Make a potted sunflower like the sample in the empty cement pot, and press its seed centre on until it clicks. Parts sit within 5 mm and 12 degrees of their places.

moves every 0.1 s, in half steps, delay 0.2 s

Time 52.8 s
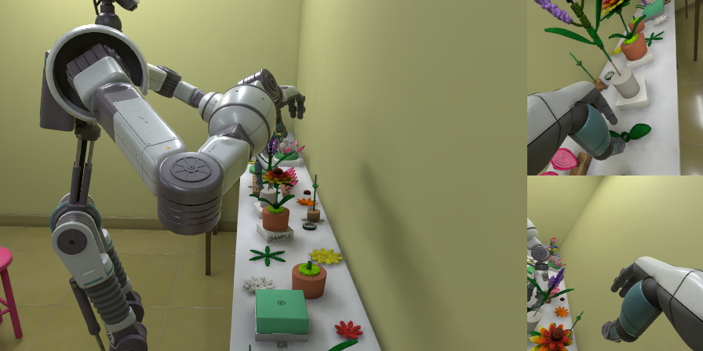C518 R522568584530584546545445571064t521516653i534600655m509600655e470571433 L508657682500600500435500576016t521468653i523416655m509446593e394559736

L500512500
L501512498
L501512498
L502510501
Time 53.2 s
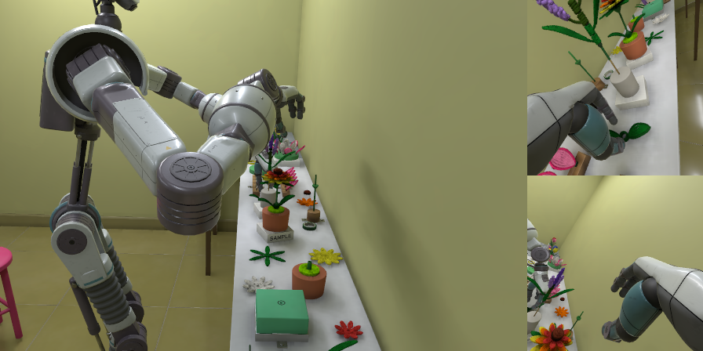C518 R522568584530584546545445571064t521516653i534600655m509600655e470571433 L508658682500600500435500576016t521468653i523416655m509446593e395560736

L499512502
L500512500
L500512500
L501510498
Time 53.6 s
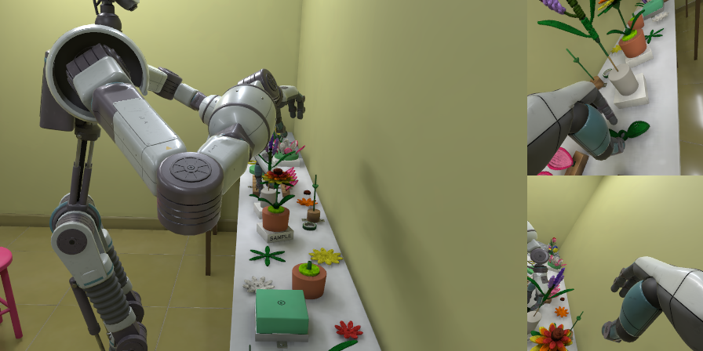C518 R522568584530584546545445571064t521516653i534600655m509600655e470571433 L508661682500600500435500576016t521468653i523416655m509446593e395561736

L501510498
L500510500
L500510500
L500510500
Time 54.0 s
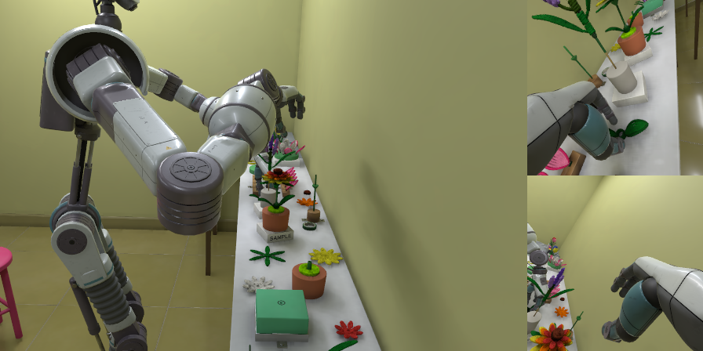C518 R522568584530584546545445571064t521516653i534600655m509600655e470571433 L508663682500600500435500576016t521468653i523416655m509446593e396563735

L500510500
L500510500
L500510500e506498500
L500508500
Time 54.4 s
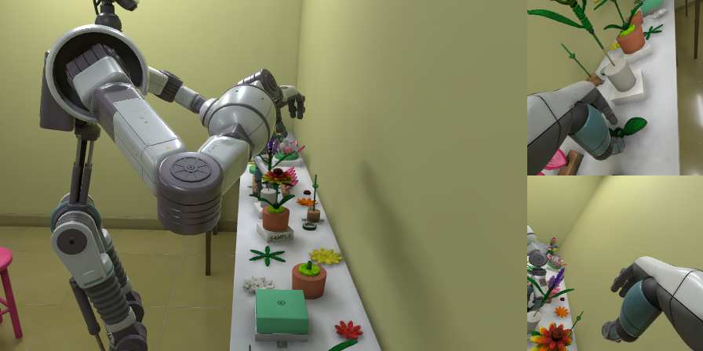C518 R522568584530584546545445571064t521516653i534600655m509600655e470571433 L508665682500600500435500576016t521468653i523416655m509446593e396564735

L500508500
L500510500
L500510500
L500500500
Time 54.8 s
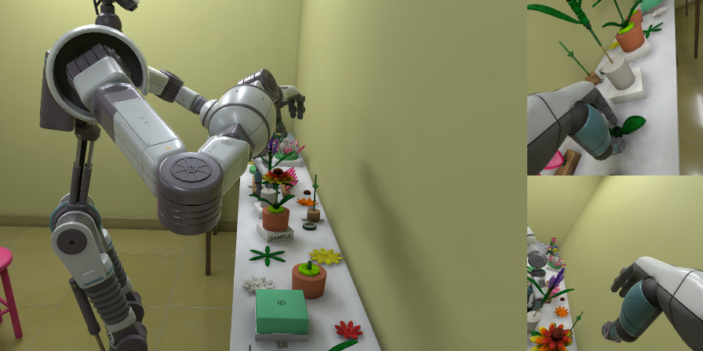C518 R522568584530584546545445571064t521516653i534600655m509600655e470571433 L508668682500600500435500576016t521468653i523416655m509446593e397564734

L499500502
hold
hold
hold
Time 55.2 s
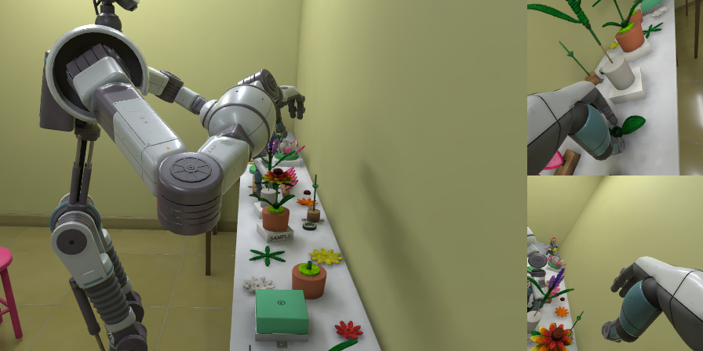C518 R522568584529584546545445571064t521516653i534600655m509600655e470571433 L508668682500600500435500576016t521468653i523416655m509446593e397564734

Li499500500
hold
L500500500
L500498500
hold
L500498500t500498500i500502500
Lt500495500i501506500
hold
Lt500496500i501506500
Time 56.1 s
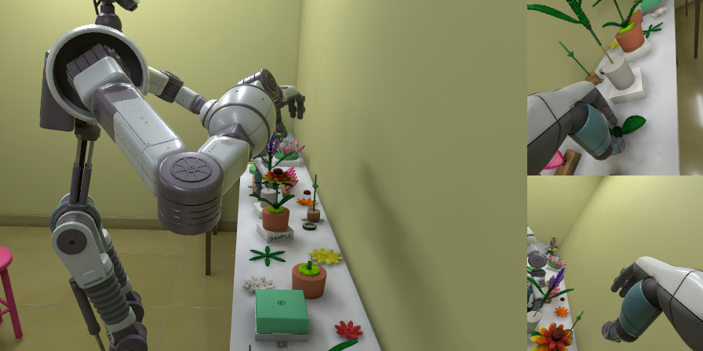C518 R522568584530584546545445571064t521516653i534600655m509600655e470571433 L508667682500600500435500576016t521467653i523416655m509446593e397564734

Lt500500499i500502500
Lt500499500i500502500m500500498
hold
Lm500500497
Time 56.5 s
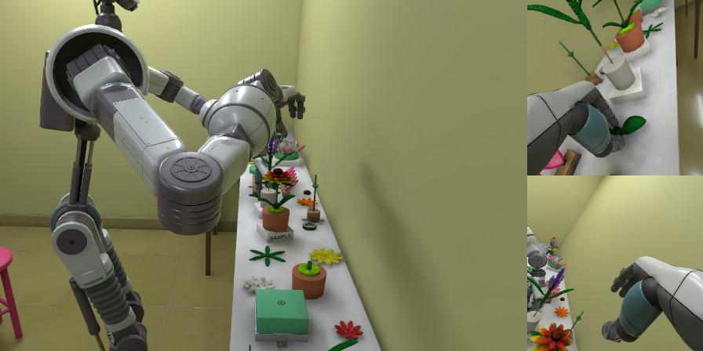C518 R522568584530584546545445571064t521516653i534600655m509600655e470571433 L508667682500600500435500576009t521463653i524422655m509446593e397564734

Lt500498500i500502500
Li500502499
hold
hold
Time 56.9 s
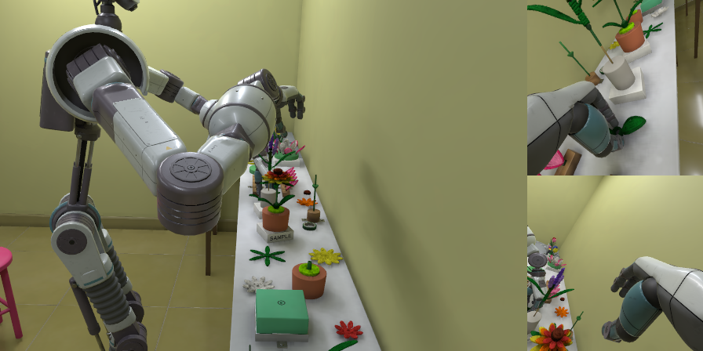C518 R522568584530584546545445571064t521516653i534600655m509600655e470571433 L508667682500600500435500576008t521463653i523423655m509445590e397564734

L500492500t500498500
L500484500
L498470499500500497500
L491460495499500492500
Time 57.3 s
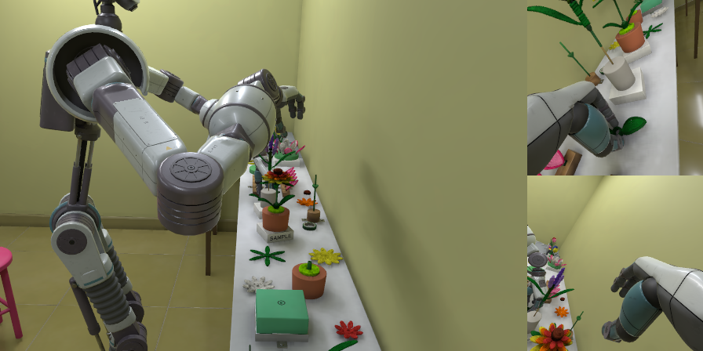C518 R522568584529584546545445571064t521516653i534600655m509600655e470571433 L508666682500600500435500576008t521463654i524424655m509445590e397564735

L472446481497500482500
L448442466497498476500
L431450449495498478500e419468520
L424462435496498483500
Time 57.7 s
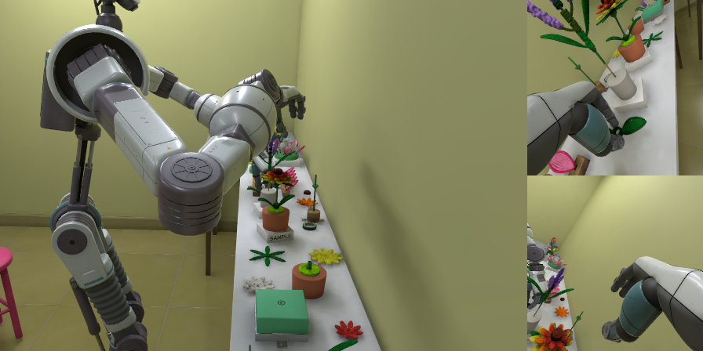C518 R523568584529584546545445570064t521516653i534600655m509600655e470571433 L505657679509600499435507575008t521463654i524424655m509445590e390560737

L424476422496496489500
L428484418497496492500
L435490413497494497500
L440494410497494500500
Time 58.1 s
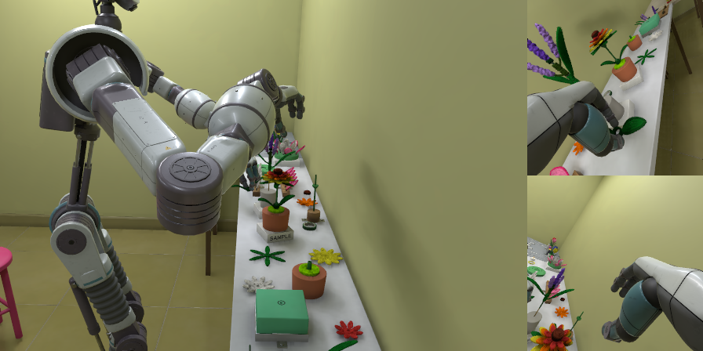C518 R522568584530584546545445570064t521516653i534600655m509600655e470571433 L491650667520598498434515574008t521463654i524424655m509445590e375555740

L447496402497492500500
L455498401497492503500
L467500398497490503500
L479502395498488506500
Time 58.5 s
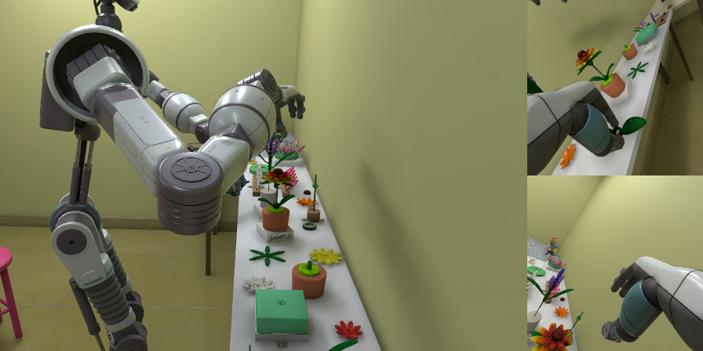C518 R522568584529584546545445571064t521516653i534600655m509600655e470571433 L477648645521598497430517569007t521462654i524424655m509445590e369560740

L490502392499488507500t500498499e556580469
L501500391499488507500e572584459
L511502391499488507500e581588448
L520504391499486507500e589592436
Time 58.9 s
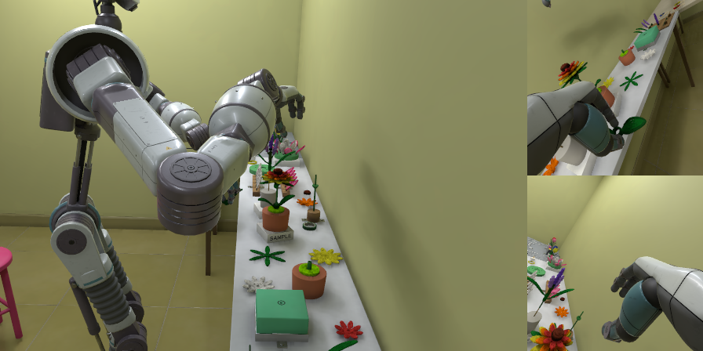C518 R522568584530584546545445571064t521516653i534600655m509600655e470571433 L473648623517599498424515563007t521462653i524424655m509445590e376576734

L530500394499486507500e596588427
L537500395499486507500e597580420
L545500399500486506500e598572413
L552496402500488506500e598560407
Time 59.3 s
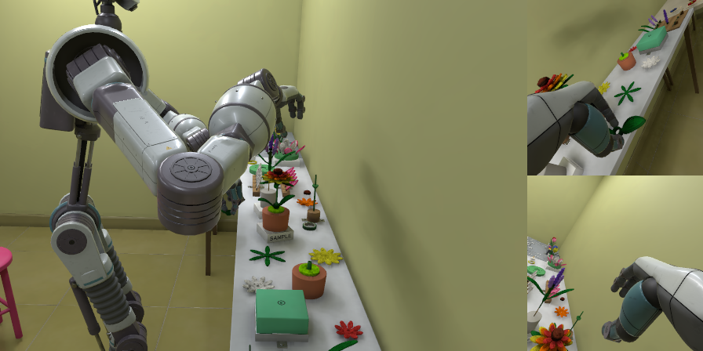C518 R522568584530584546545446571064t521516653i534600655m509600655e470571433 L477649600511599498417510555007t521462653i524424655m509445590e394594722

L553498404500488506500e595552405
L558496408500488506500e590542404
L561496410502488504500e585534401
L564494410500488503500e580528400
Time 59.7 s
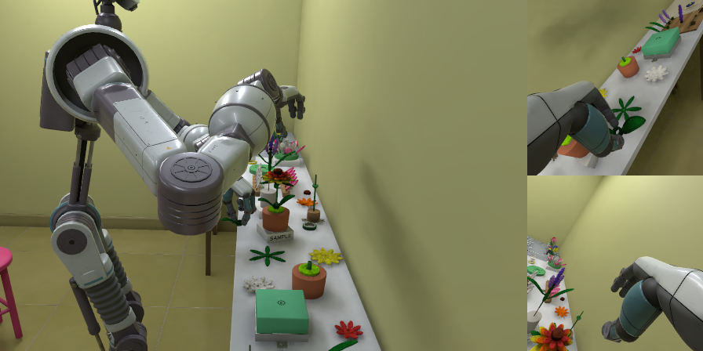C518 R522568584530584546545446571064t521516653i534600655m509600655e470571433 L488648579506600499412506546007t521462653i524424655m509445590e415608702

L567492413500488503500e575520401
L568494414500488503500e570512402
L570490415499490502500e565504403
L569492417499490502500e561500404
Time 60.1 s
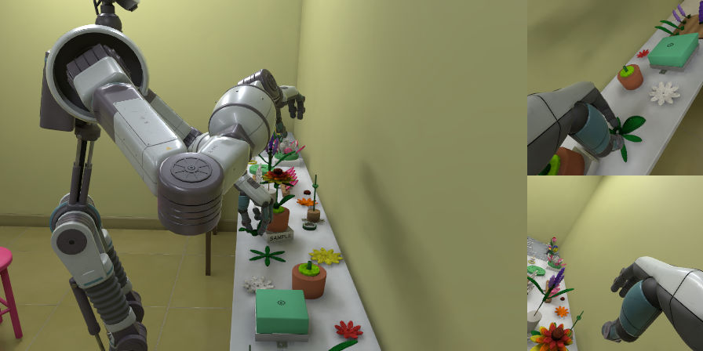C518 R522568584530584546545446571064t521516653i534600655m509600655e470571433 L501647560502600500408502538007t521462653i524424655m509445590e433614681

L570492418500490500500e558496405
L572490419500490500500e555490402
L573488421500492500500e549484403
L573488421500492500500e550474408
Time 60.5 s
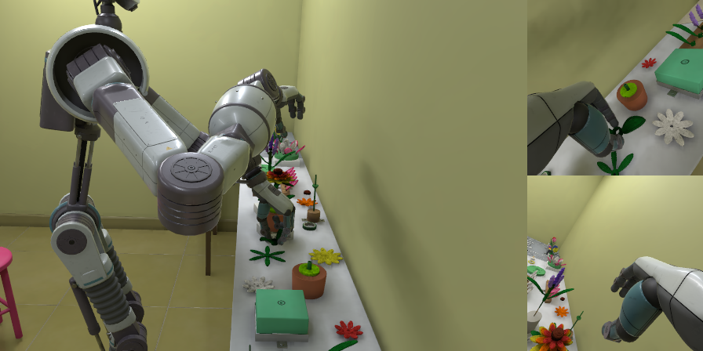C518 R522568584530584546545446571064t521516653i534600655m509600655e470571433 L516645542500600500405500531007t521462653i524424655m509445590e446614659

L569488425501492498500e565446427
L563490433500492497500e575418446
L553490448500494497500e565418464
L538492464498496499500e546438474
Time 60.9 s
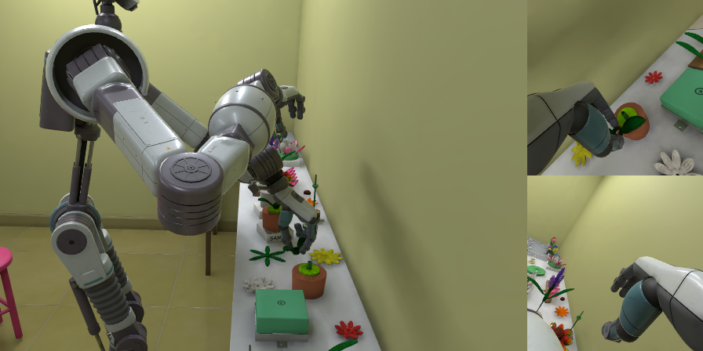C518 R522568583530584546545446571064t521516653i534600655m509600655e470571433 L531643525499600501403499525007t521462653i524424655m509445590e458607640

L518498482e523468488
hold
hold
L500500503
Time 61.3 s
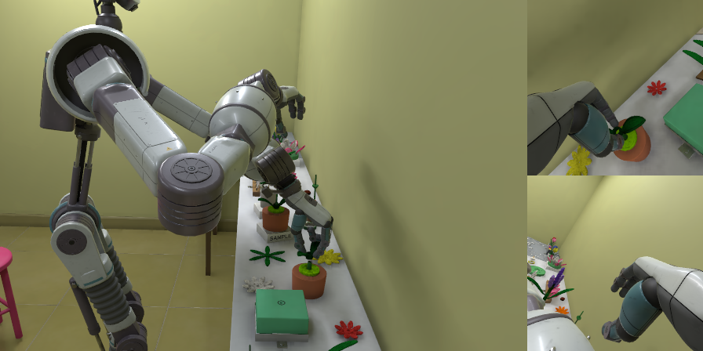C518 R522568583530584546545445571064t521516653i534600655m509600655e470571433 L537641518499600501403499523007t521462653i524424655m509445590e469594633

hold
hold
hold
L503500500
hold
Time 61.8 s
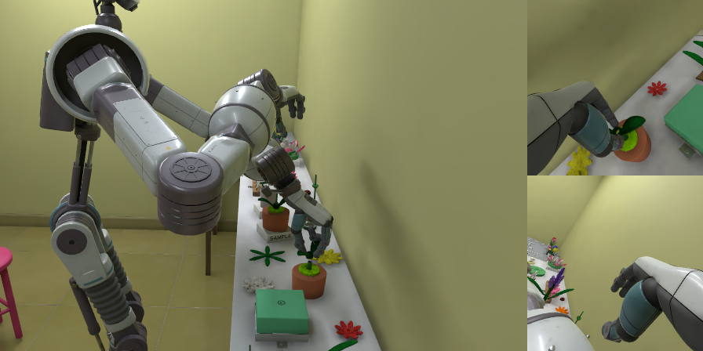C518 R522568584530584546545445571064t521516653i534600655m509600655e470571433 L537641519500600500403500523007t521462653i524424655m509445590e469593633

L500500500
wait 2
L500502500
L500506500
L501510498
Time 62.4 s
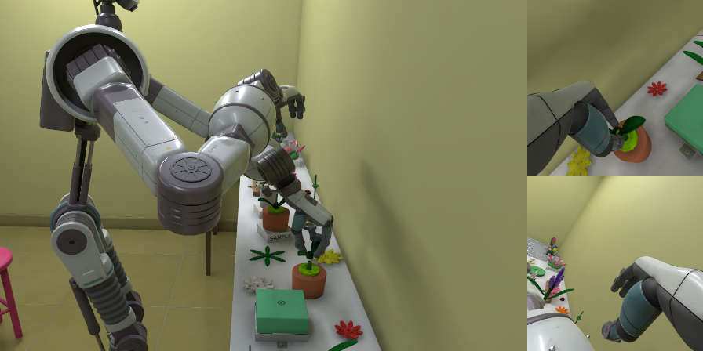C518 R522568584530584546545445571064t521516653i534600655m509600655e470571433 L537641519500600500403500523007t521462653i524424655m509445590e469593633

L503510500
L502510501
L500512500
L500512500
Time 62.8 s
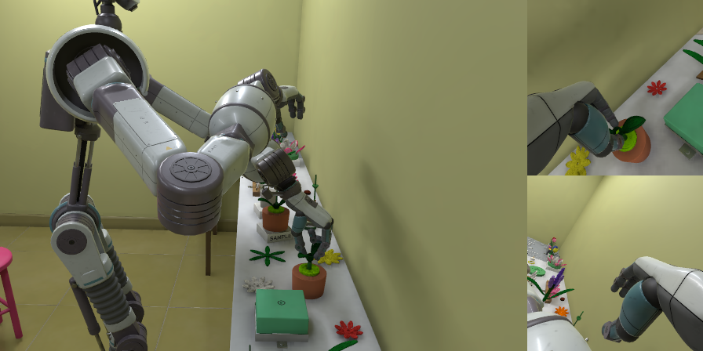C518 R522568584530584546545445571064t521516653i534600655m509600655e470571433 L538643518500600500403500523007t521462653i524424655m509445590e469594633

L500510500
L500510500
L498512499
L498510499
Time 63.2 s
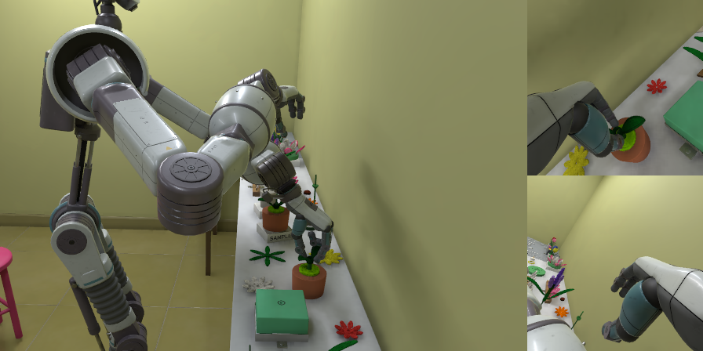C518 R522568584530584546545445571064t521516653i534600655m509600655e470571433 L538645519500600500403500523007t521462653i524424655m509445590e468595633

L500510500
L500510500
L500512500
L500508500
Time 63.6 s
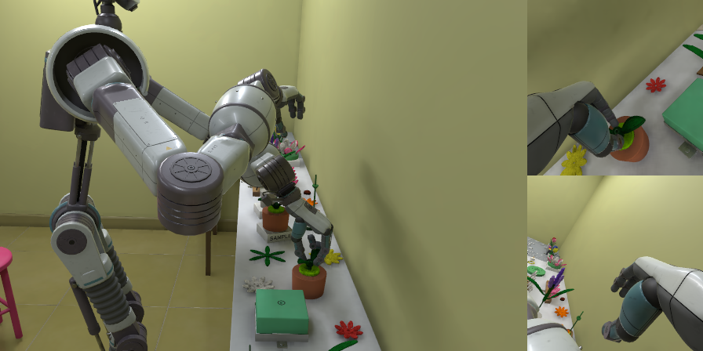C518 R522568584530584546545445571064t521516653i534600655m509600655e470571433 L538647518500600500403500523007t521462653i524424655m509445590e467596633

hold
hold
Lt500499500i500501500
hold
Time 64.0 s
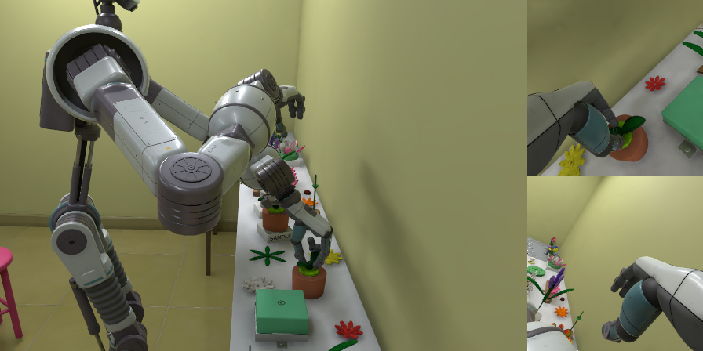C518 R522568584530584546545445571064t521516653i534600655m509600655e470571433 L538649518500600500403500523007t521462653i524424655m509445590e467597632

Lt500501500i500499500
hold
Lt500502500i500498500
hold
Lt500503500i499497500
